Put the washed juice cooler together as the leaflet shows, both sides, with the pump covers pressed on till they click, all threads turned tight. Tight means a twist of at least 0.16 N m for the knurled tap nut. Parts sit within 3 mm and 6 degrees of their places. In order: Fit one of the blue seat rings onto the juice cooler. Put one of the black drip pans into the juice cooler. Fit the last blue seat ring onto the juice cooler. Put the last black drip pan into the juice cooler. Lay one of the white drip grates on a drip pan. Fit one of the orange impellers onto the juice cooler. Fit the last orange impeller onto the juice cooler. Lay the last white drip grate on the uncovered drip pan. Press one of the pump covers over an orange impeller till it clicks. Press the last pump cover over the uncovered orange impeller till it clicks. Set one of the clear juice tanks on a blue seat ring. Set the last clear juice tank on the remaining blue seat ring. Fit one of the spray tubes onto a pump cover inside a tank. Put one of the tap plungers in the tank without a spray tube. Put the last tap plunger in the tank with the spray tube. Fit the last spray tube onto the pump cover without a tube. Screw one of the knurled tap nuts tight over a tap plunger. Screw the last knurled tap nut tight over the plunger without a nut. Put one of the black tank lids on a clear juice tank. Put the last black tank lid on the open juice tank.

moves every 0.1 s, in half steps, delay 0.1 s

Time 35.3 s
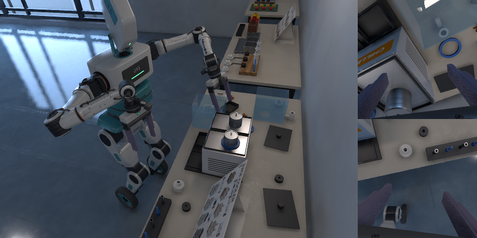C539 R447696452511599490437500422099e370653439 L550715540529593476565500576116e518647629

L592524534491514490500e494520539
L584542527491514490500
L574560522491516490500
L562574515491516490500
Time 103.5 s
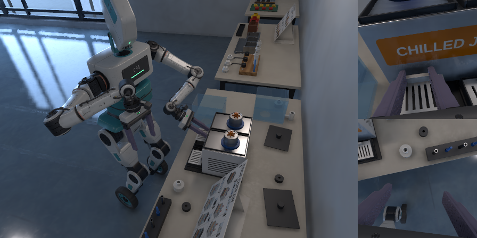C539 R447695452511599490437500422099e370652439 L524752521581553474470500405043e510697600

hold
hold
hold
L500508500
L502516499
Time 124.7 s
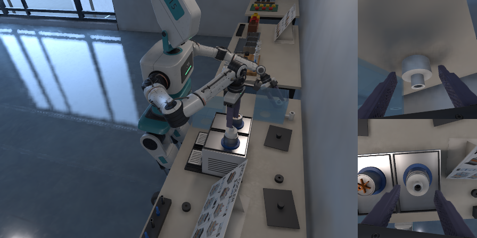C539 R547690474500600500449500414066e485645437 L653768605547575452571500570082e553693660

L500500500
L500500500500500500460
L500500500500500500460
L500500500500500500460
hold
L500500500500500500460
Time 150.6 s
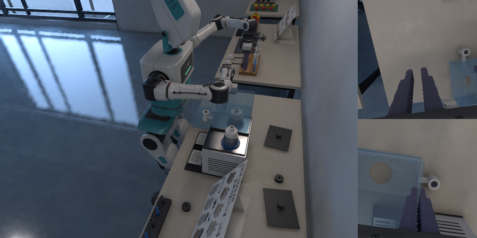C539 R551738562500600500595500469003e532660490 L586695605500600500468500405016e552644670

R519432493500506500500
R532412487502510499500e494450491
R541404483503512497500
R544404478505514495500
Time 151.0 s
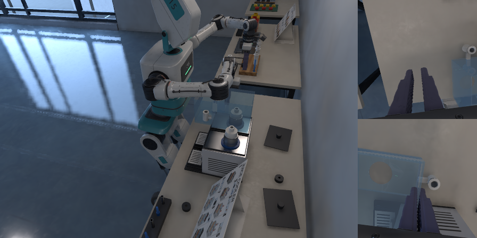C539 R556725560502600500593498465003e531653489 L587695605500600500468500405016e552644670

R547406473507514494500
R549410468507514494500
R552414463509516494500
R554414463510516491500
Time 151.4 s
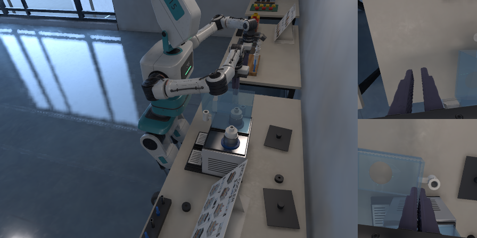C539 R566705554507600503589495455003e528644485 L587695605500600500468500405016e552644670

R555416458510514491500e482466478
R554420455510516491500e482468480
R559426451510518491500e486476485
R567436449508522492500e491480496
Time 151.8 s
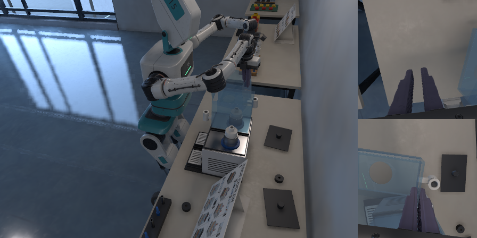C539 R578686545515599509583493444003e525637480 L587695605500600500468500405016e552644670

R575452447504528493500e499484513
R575468447500532494500e502486522 L501500502
R551484451499534498500e500492515
R525492454500536500500e499494502
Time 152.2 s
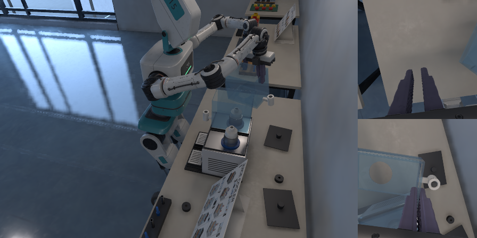C539 R594676533522597508569490428003e524633482 L587695605500600500468500405016e552644670

R509498456501536502500e497496495
R505498455501536502500e496496493
R503500456501536504500e497496495
R501500458501536504500
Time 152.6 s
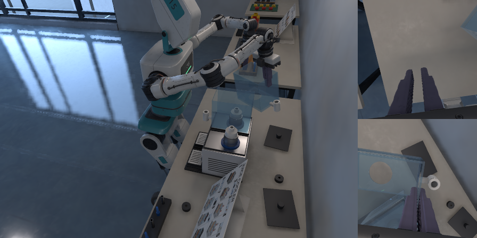C539 R598675522523597500546489412003e523632482 L587695606500600500468500405016e552644670

R497500459501534504500
R497498457503534503500
R494496456505536503500
R493496456505532503500
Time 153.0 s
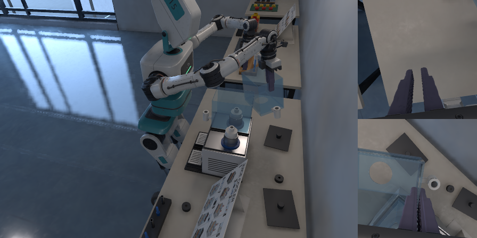C539 R598676513520598494521490403003e523632481 L587695606499600500468499405016e552644670

R493498475502518501500
R497498495502506501500
hold
hold
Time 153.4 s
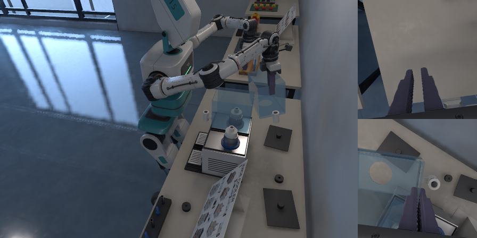C539 R597676507517598492505491401003e522632479 L587695605500600500468500405016e552644670

hold
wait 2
R497496503
hold
hold
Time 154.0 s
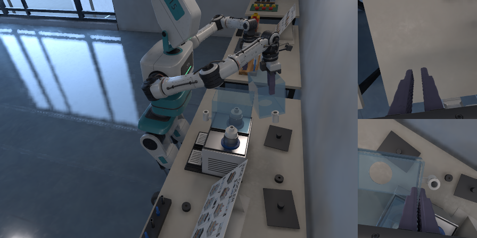C539 R597676507517598492505491401003e522632479 L587695606499600500468500405016e552644670

R493496481506514500500
R487494460508530500500
R485494450508536500500
R483494453508534500500e484494469
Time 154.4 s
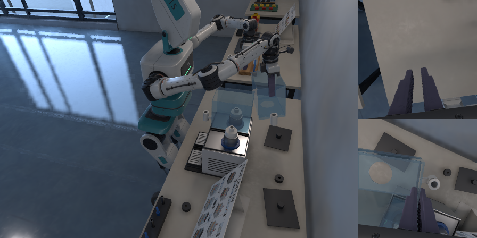C539 R596676501516598492490494401003e521632476 L587695606500600500468500405016e552644670

R483492453510532499500e481494466
R483490451510534499500e478498464
R481492451510534497500
R481494453510534497500
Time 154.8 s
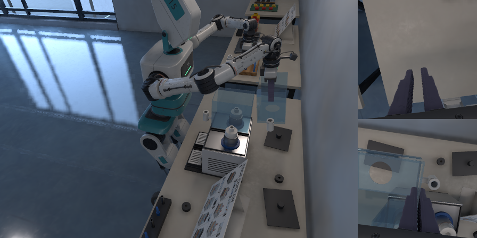C539 R592675490514599494464499407003e517632469 L587695606500600500468499405016e552644670

R481492453511534495500
R481492453509534495500
R481490453509532495500
R478488456509532495500
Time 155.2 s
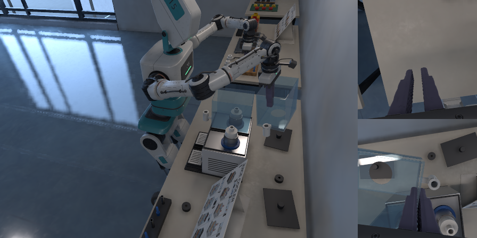C539 R588674479515599496440505420003e511633460 L587695605499600500468500405016e552644670

R471482460507534496500
R462478465503536497500e464488472
R454474469503536497500e459484471
R449470472503534497500
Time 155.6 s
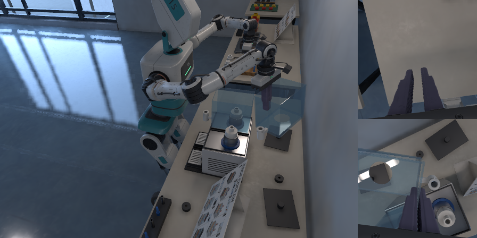C539 R580671471515599494421509439003e505632454 L587695606499600500468500405016e552644670

R444468476504534499500
R439468481504536501500e458480480
R434468484505534503500e450468484
R429470488505534505500e445462488
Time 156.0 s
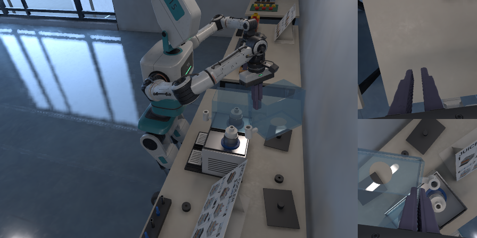C539 R568664465512599492407508464003e496628449 L587695605499600500468500405016e552644670

R423470491508534506500e441464489
R422470496510534506500e438466492
R423470498509532504500e436468492
R425472499507530504500e438474494
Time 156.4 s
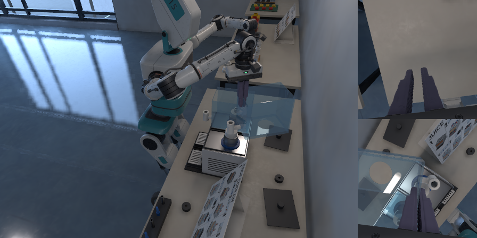C539 R550659464504600496401503490003e483620447 L587695606499600500468500405016e552644670

R440478499507524504500e453484496
R461484500507516502500e472496495
R484490500
R496494501
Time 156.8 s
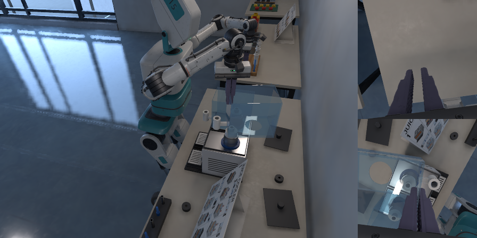C539 R539655463499600501400499506003e473617445 L587695606499600500468500405016e552644670

R501496502499500496500
hold
R500496500497500497500
hold
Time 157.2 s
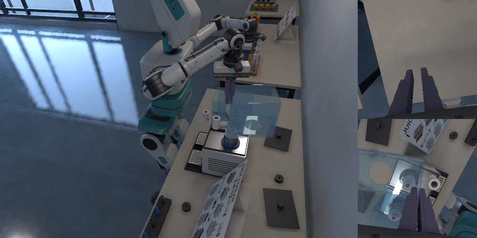C539 R539655464500600501400500506003e472617445 L587695606500600500468500405016e552644670

hold
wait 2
R502496499
R504496499
hold
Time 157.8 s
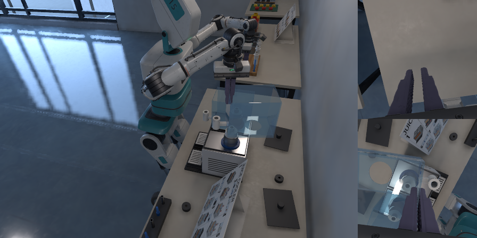C539 R539655463500600500400500506003e472617445 L587695606500600500468500405016e552644670

hold
hold
R500492500 L500494500
R500478500e500482500 L500482500e501482498
R501462502e500466500 L500466500e502466499
